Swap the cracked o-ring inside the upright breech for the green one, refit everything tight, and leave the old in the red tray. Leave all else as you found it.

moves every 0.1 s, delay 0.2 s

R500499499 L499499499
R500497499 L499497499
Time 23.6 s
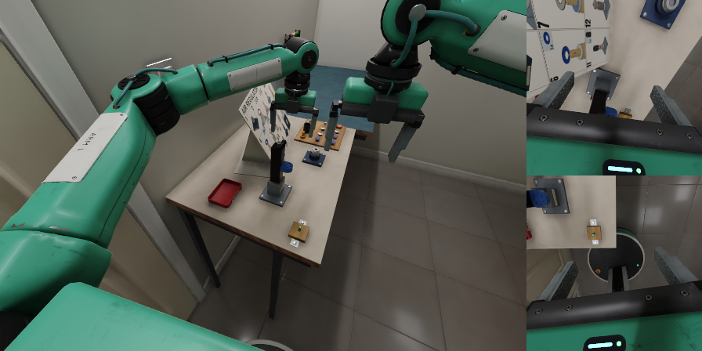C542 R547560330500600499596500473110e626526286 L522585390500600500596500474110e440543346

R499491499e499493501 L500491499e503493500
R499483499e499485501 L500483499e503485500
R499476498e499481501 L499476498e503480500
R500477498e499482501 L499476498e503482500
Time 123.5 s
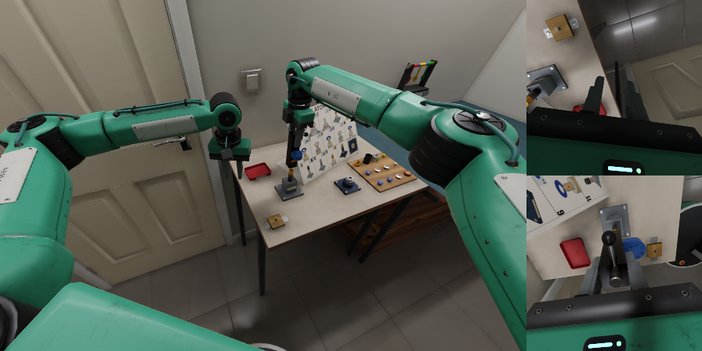C542 R526597393500600500539500408032e576545313 L477609363500600501400500507029e389558332

hold
hold
hold
R503497497 L502499498
L503498498
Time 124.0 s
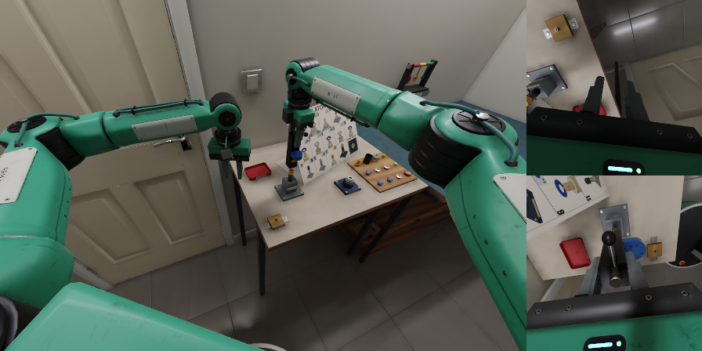C542 R526597393500600500539500408032e576545313 L477609363500600500400500507029e389558332

R502498498 L502498499
R501498498
hold
hold
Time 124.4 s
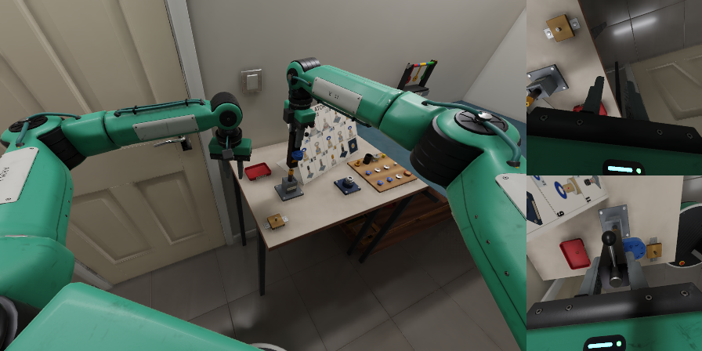C542 R526597393500600500539500408032e576545313 L477609364500600500400500507029e389558332

R501502498 L501499498
R501508498
R501511498
R501511498
R500508498
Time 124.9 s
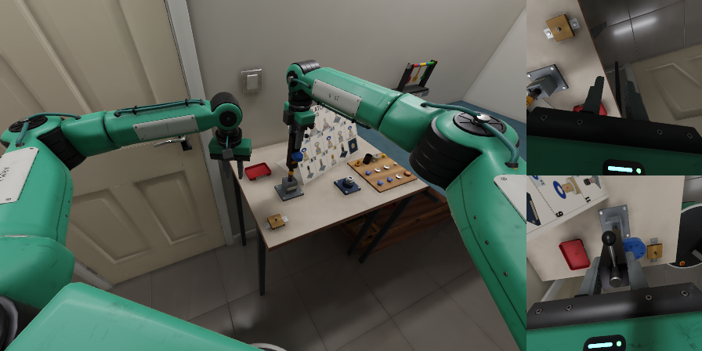C542 R526599393500600500539500408032e577546313 L477609364500600500400500507029e390558332

R500505498
R501502498
hold
hold
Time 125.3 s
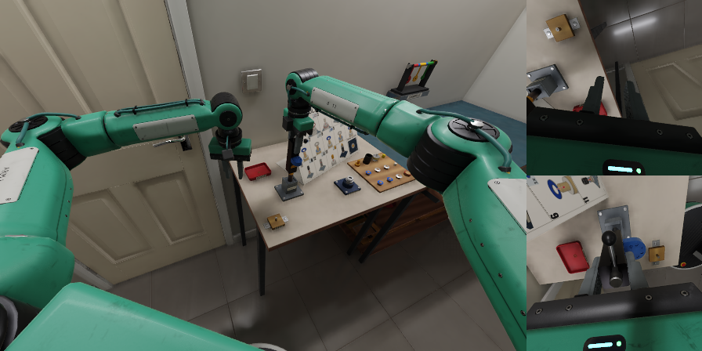C542 R526604393500600500539500408032e577549313 L477609364500600500400500507029e389558332

hold
R500504498
R500511498
R500518498
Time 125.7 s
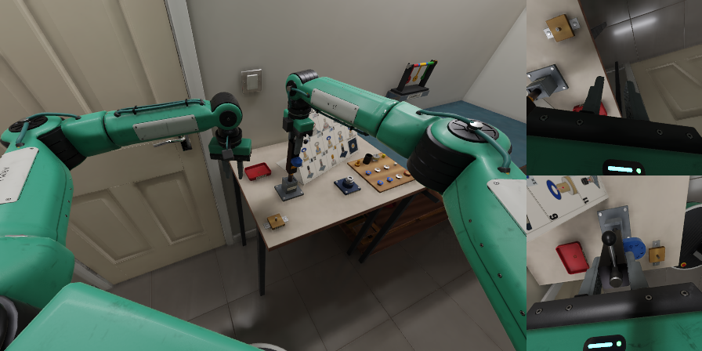C542 R527605393500600500539500408032e577549314 L477609364500600500400500507029e389558332

R501519499
R501516499
R500510499
R500507499
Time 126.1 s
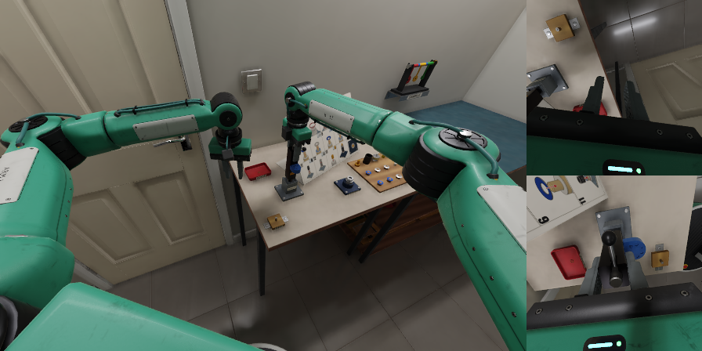C542 R526613393500600500539500408032e577553314 L477609364500600500400500507029e389558332

R500505499
R501502499
hold
hold
